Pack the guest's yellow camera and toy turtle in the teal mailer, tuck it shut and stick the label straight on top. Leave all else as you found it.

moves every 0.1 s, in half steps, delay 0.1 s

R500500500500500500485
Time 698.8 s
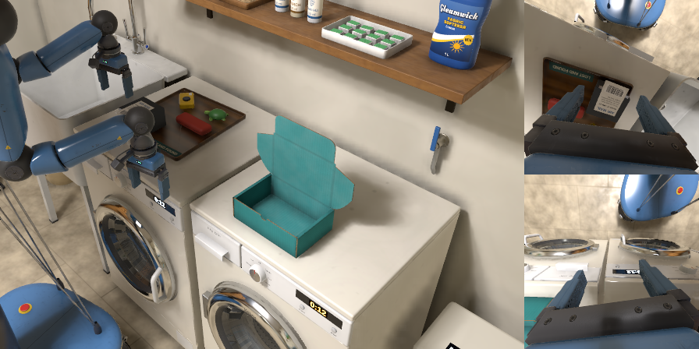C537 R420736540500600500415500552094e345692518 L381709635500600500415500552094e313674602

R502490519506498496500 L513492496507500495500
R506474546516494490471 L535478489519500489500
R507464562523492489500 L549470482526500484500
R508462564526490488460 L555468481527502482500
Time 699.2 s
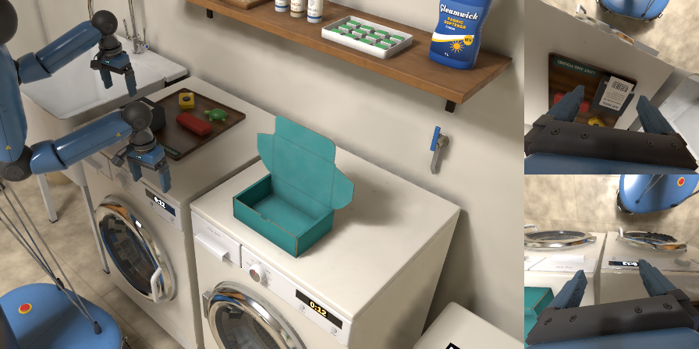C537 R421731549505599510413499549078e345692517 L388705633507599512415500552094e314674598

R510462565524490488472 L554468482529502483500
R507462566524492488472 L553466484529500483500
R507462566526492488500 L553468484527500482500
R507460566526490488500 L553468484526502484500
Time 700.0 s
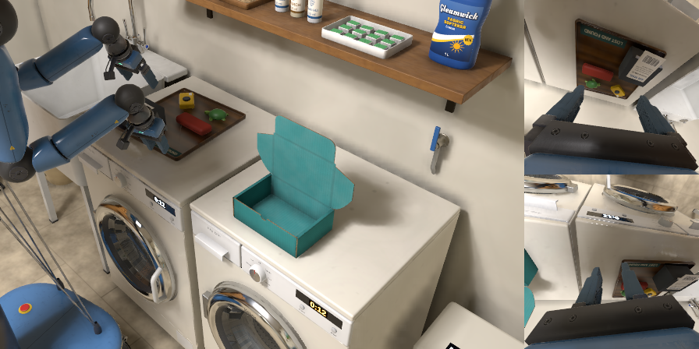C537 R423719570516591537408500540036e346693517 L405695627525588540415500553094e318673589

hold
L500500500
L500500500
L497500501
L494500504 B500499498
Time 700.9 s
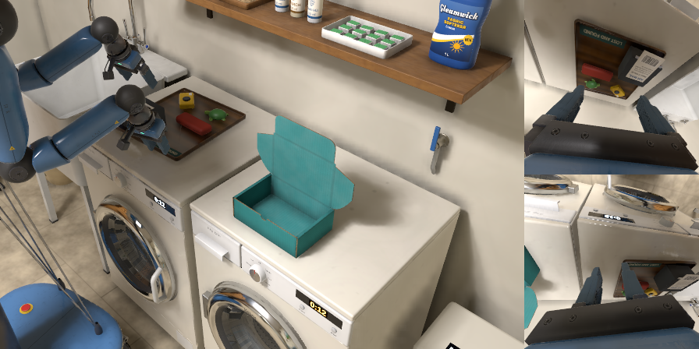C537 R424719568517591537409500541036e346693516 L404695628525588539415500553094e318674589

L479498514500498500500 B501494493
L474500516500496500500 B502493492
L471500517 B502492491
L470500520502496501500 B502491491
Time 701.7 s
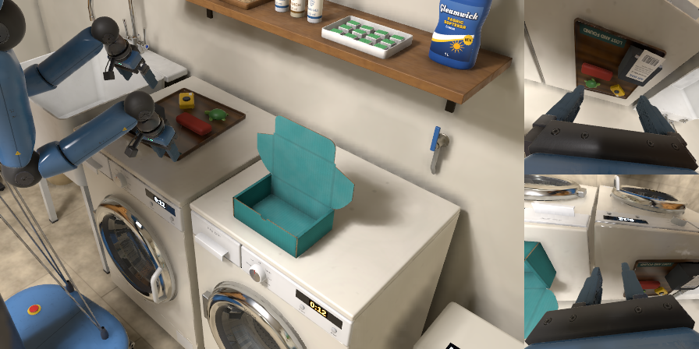C537 R434719558519591536411500546036e353693510 L405695628525588540415500553094e321680588

L457500528500494500500 B503488486
L453500530500494500500 B503487485
L453500530500494500500 B503486485
L451500531500494500500 B503486484
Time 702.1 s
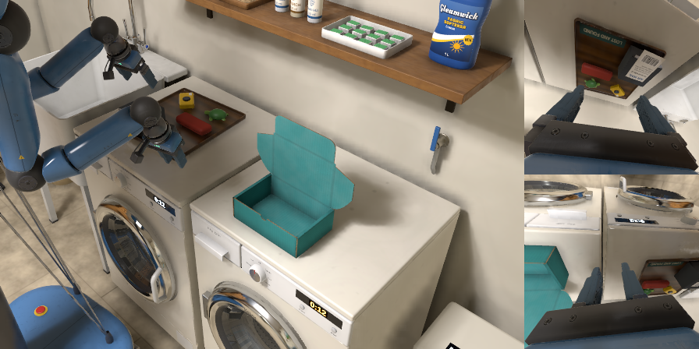C537 R440719551520591535413500550036e357693506 L404695628525588540415501553094e322683586

L448500532502494501500 B503486483
L447500534502492501500 B503486483
L444500536499492502500 B503485483
L444500536499492502500 B503484482
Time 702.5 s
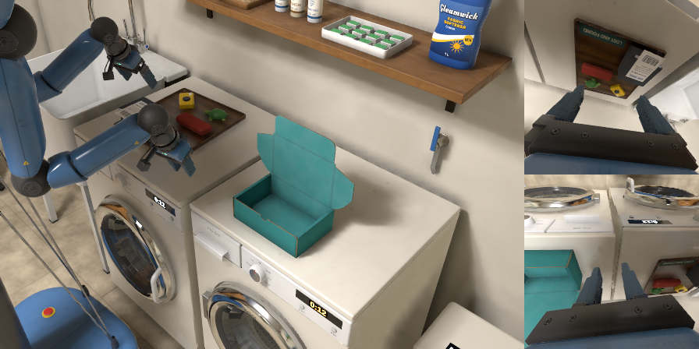C537 R446719542522591534416500554036e361693502 L404695628525588540415500553094e324685585

L444500536500492500500 B504484481
L444500536500492500500 B504484481
L444500536500492500500 B504483481
R500500500 L441500537502492501500 B503483481
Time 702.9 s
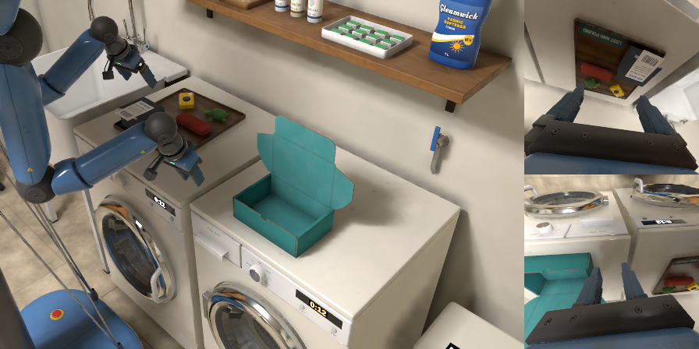C537 R454719530524591533419500559036e367693494 L404695628525588539415501553094e327688582

L438498538502492501500 B504484481
L438498538500492500500 B504484481
L440500539500492500500 B504483481
L443500538500492500500 B503483481
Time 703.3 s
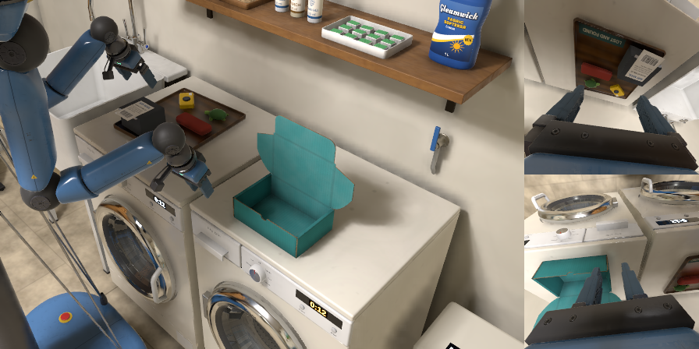C537 R460719520526591531422500563036e371693489 L404695628525588540415500553094e329690580

L442500536499492502500 B503484481
L442498536502492501500 B504484481
L442500536502492501500 B504484481
L444500536500492500500 B503484482
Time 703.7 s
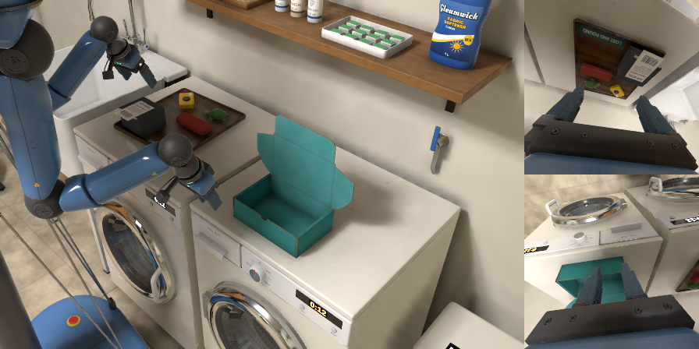C537 R466719507527591530426500567036e375693483 L404695628525588540415500553094e332691575

L444500536500492500500 B503484482
L444498535500492500500 B504485483
L448500532500492500500 B504485483
L450500533502494501500 B503486483
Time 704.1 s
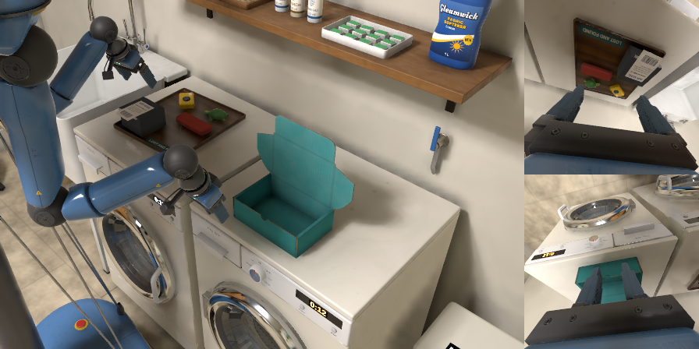C537 R471719496529591528430500571036e379693476 L404695628525588540415501553094e336692571

L451500531501494503500 B503486484
L453498530500494500500 B503487485
L456498529500494500500 B503487486
L457500528500494500500 B502488486
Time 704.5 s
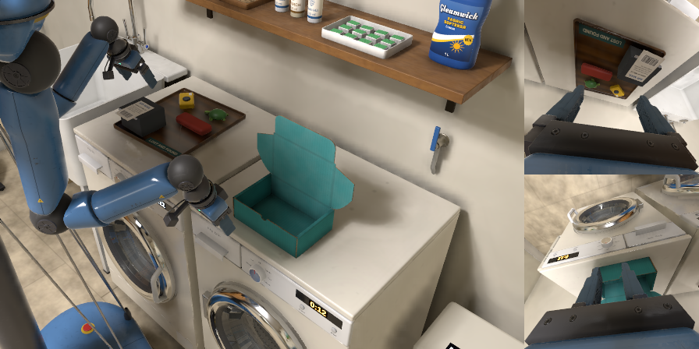C537 R475719485530591527434500575036e382693470 L404695628525588540415501553094e340692566

L458500526500494500500 B502489487
L461500523502494501500 B502490488
L464500522502494501500 B502490489
L467500521 B502491489
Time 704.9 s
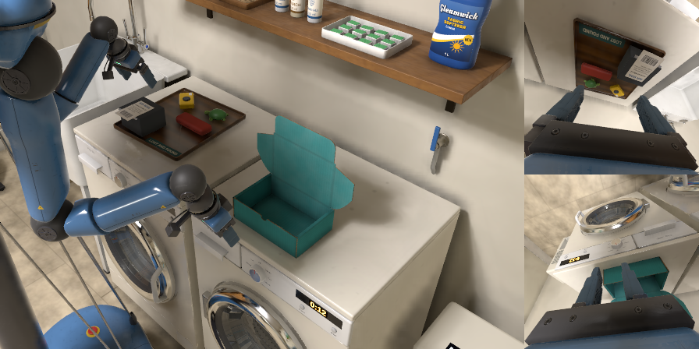C537 R478719475532591525437500578036e385693464 L404695628525588540415500553094e344693561

L470500519500496500500 B502492490
L473500518500496500500 B502493492
L477500515499496502500 B502493493
L480500512 B502494493
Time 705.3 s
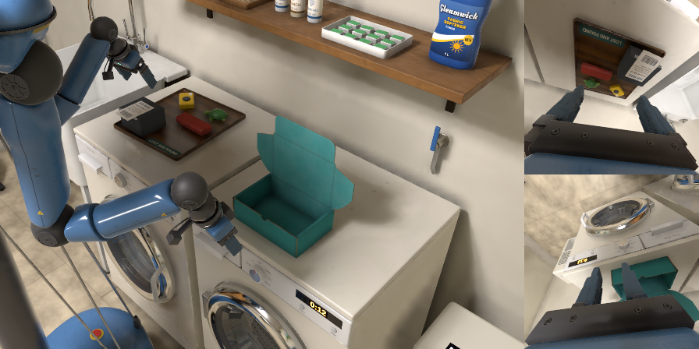C537 R480719470532591525439500579036e386693461 L404695628525588540415500553094e346693559

L483500512500498500500 B501495494
L487500509 B501496496
L489498508500498500500 B500497497
L493498505 B500498498
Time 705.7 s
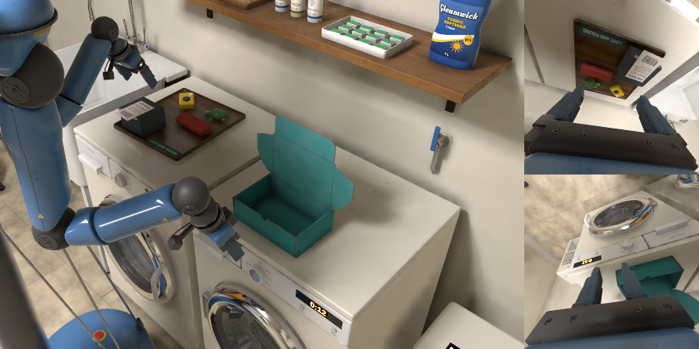C537 R481719466533591524440500580036e387693459 L404695628525588540415500553094e349693557

L496500503 B500499498
L497500501
hold
hold
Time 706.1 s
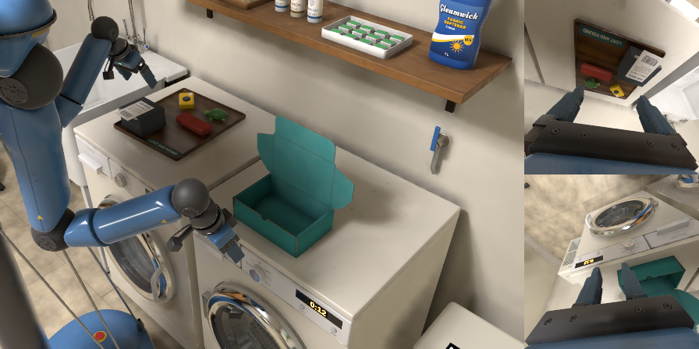C537 R481719464533591524441500581036e387693458 L404695628525588540415500553094e350693557

hold
L513500536497490501500
L527502574496478500496
L533502590495474502500
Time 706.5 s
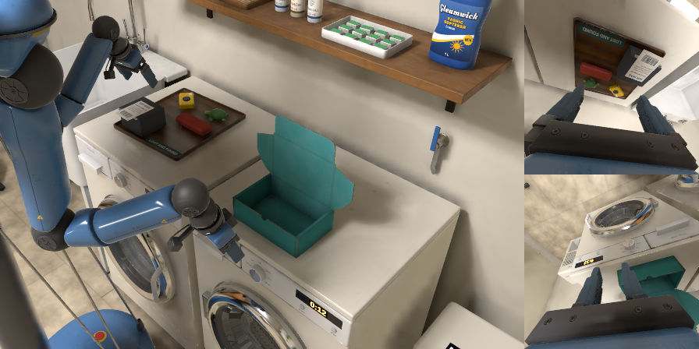C537 R481719464533591524441500581036e387693458 L406695633523589540413501548094e355692564

L533504590495474502494
L534502589496474500500
L533500586496474500500
L529500584497476501500
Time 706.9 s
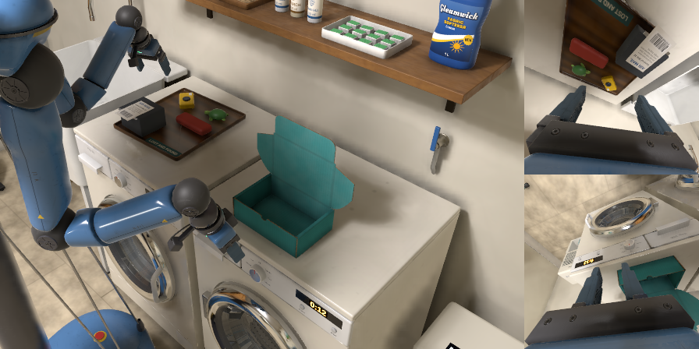C537 R481719465533591524441500581036e387693458 L413696651515591540405501532088e364688575

L530500587497476501496
L532500588496474500500
L532502588495474502500
L533502586495474502500
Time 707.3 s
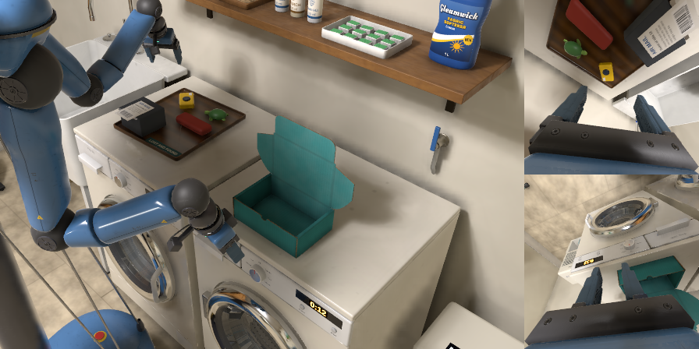C537 R481719464533591524441500581036e387693458 L420696670506592538401501514084e374680591

L533502586496474500496
L531500585497476501500
L530500578497478501500
L504504504500500500500
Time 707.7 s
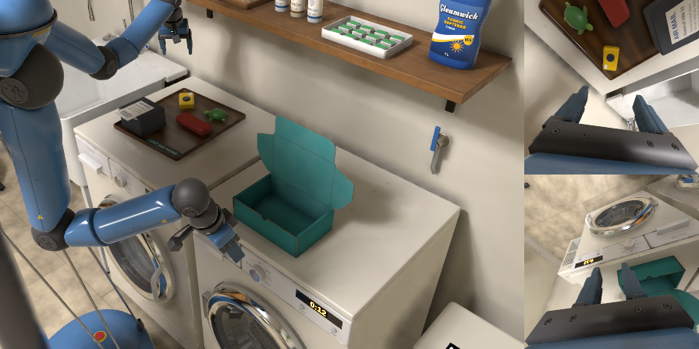C537 R480719463533591524441500581036e387693458 L425695685499593535400500496080e383667604

hold
hold
hold
hold
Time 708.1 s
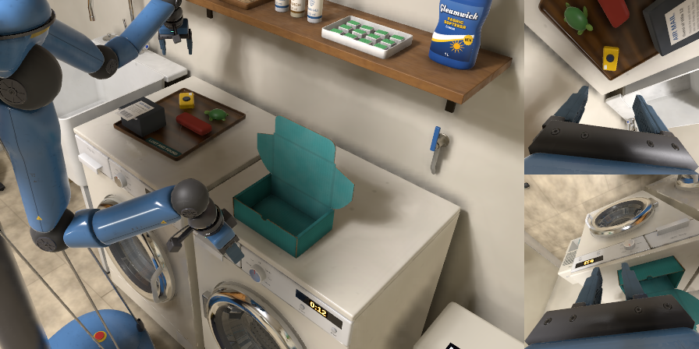C537 R481719464533591524441500581036e387693458 L426697686498594535400500496080e383667604

hold
R503506504 L502508505
R503518504e500518500 L502520505e500518500
R503530504e500534500 L501536503e500534500
R501540503e500542500 L502544501e498542499
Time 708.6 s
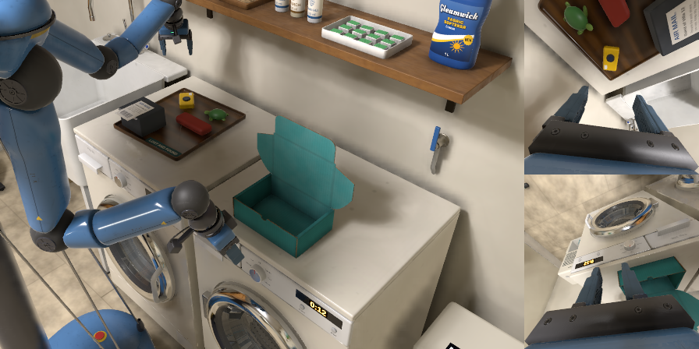C537 R481721464533591524441500581036e387694458 L426698686499594535400500496080e383668604

R500548500e497540501 L500546500e498542499
R499548497e497540501 L499546497e498544499
R499544497e497540501 L499542497e498542499
R498538499e500540500 L498538499e500542500
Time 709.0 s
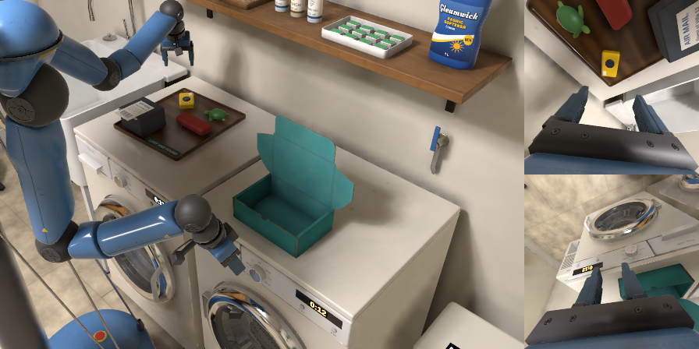C537 R481732465533591524441500581036e386705458 L426710686499594535400500496080e383680604

R499540502e500540500 L500542500e498542499
R502538501e500540500 L501540503e500540500
R500538500e500540500 L500538500e500540500
R498538499e500540500 L498536499e500540500
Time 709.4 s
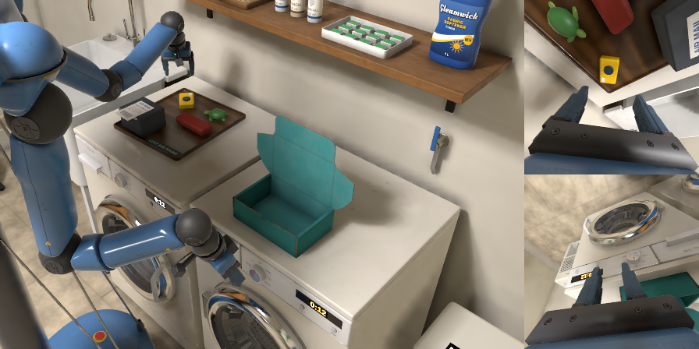C537 R481740465533591524441500581036e386712458 L426718686498594535400500496080e383687604

R498540499e500540500 L498540499e500542500
R500540500e500542500 L500540500e500542500
R500542500e500542500 L500540500e500542500
R500540500e500542500 L500540500e500542500
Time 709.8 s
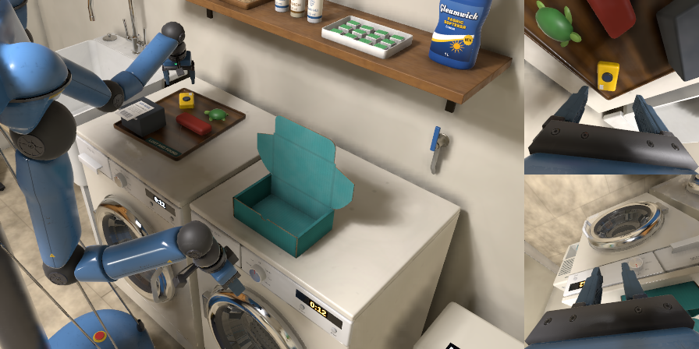C537 R481749465533591524441500581036e386721458 L426727686499594535400500496080e383696604

R500536500e502542501 L500536500e500540500
R500526500e504540500 L500526500e501538503
R500514500e504524500 L500512500e501522503
hold
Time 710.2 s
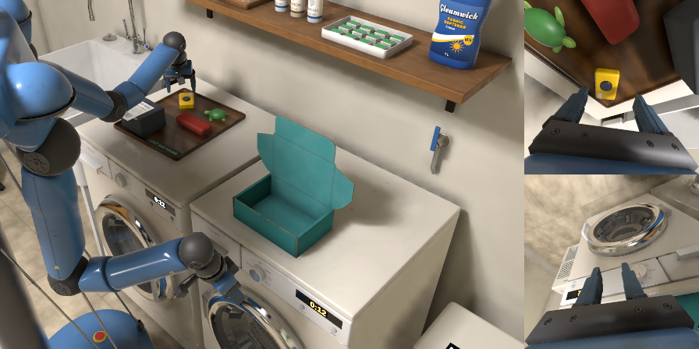C537 R481757465533591524441500581036e387730458 L426735687499594535400500496080e383705604

L500500500
hold
hold
hold
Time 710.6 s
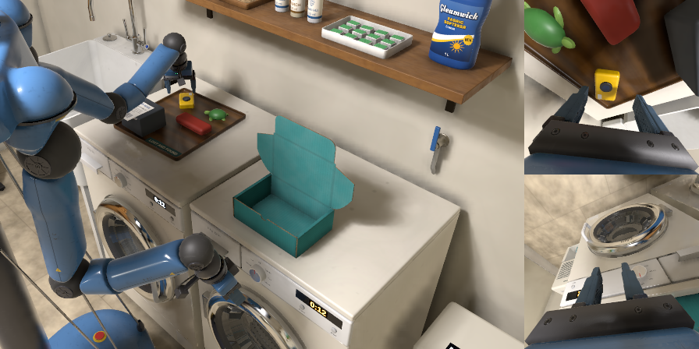C537 R481757465533591524441500581036e387731458 L426735687499594535400500496080e383705604

L509506531498492499500
L515518559498486499500
R500500500 L511542555500488500500
L503564535
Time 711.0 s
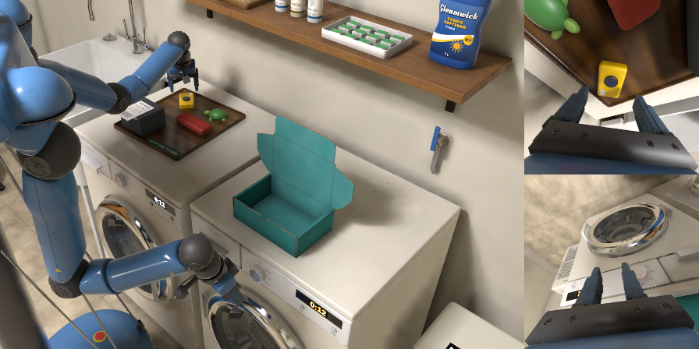C537 R481757465533591524441500581036e387731458 L428738694496594534401500490080e385699609

L498564517
L499554506
L500538500
L501520498
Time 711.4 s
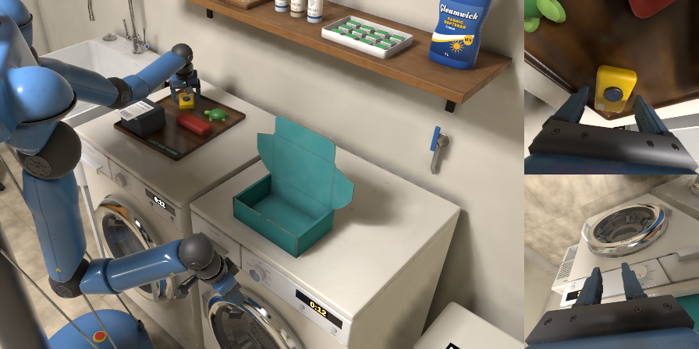C537 R481757465533591524441500581036e387731458 L428751698496594534401500488080e386696612

L501508498
hold
hold
L498500499500500500472
hold
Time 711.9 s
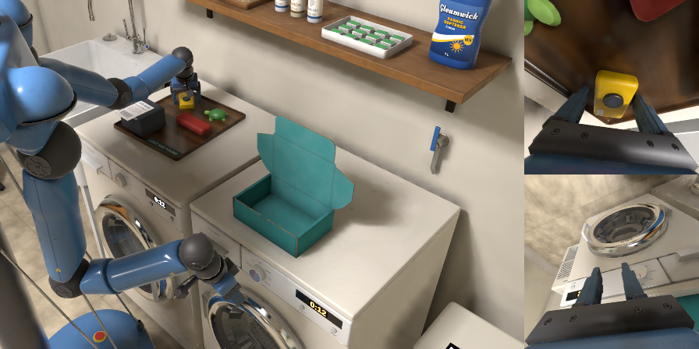C537 R481757465533591524441500581036e387731458 L428753698496594534401500488080e386697611

hold
L500500500
hold
hold
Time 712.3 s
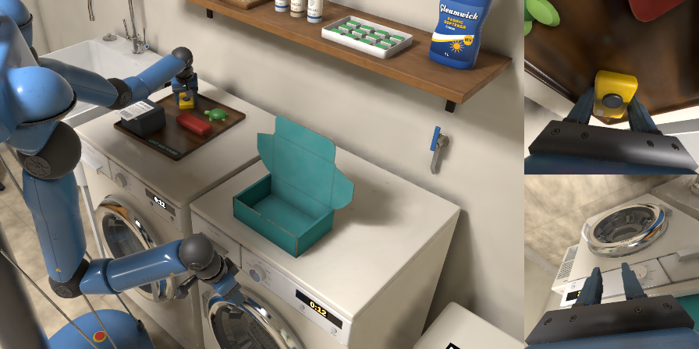C537 R481757465533591524441500581036e387731458 L428753698496594534401500488055e386697611

hold
L500500500500500500495
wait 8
L497500501
hold
hold
hold
L499470502504500500504
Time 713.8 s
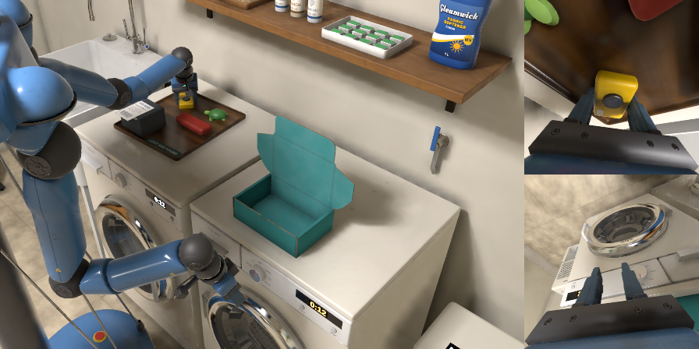C537 R481757465533591524441500581036e387731458 L428753698496594534401500489056e386697611

L498438504511500501500
L500412504520500501500
L500400500525500504500
L504406488527502505500
